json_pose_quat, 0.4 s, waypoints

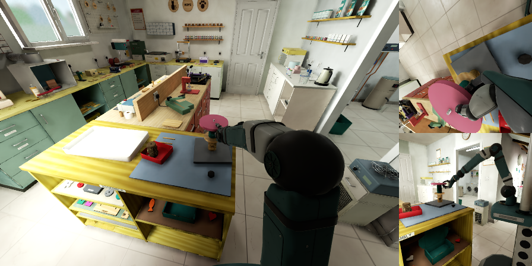R 701 71 1087, 98 21 3, 6 -11 -99, 16, tips 15 31 124, 21 62 125, 5 61 125. Base. Head 0 36. Camera 28 173 1537, 81 0 -59, -1 -100 0
{"arm": {"position": [0.701, 0.071, 1.087], "rotation": [0.531, -0.566, 0.403, -0.485], "gripper": 0.016, "thumb": [0.015, 0.031, 0.124], "index": [0.021, 0.062, 0.125], "middle": [0.005, 0.061, 0.125]}, "base": [0.000, 0.000, 0.000], "head": [-0.005, 0.626]}

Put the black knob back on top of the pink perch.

{"arm": {"position": [0.697, 0.069, 1.087], "gripper": 0.042, "thumb": [0.015, 0.015, 0.125], "index": [0.021, 0.079, 0.125], "middle": [0.004, 0.080, 0.125]}}
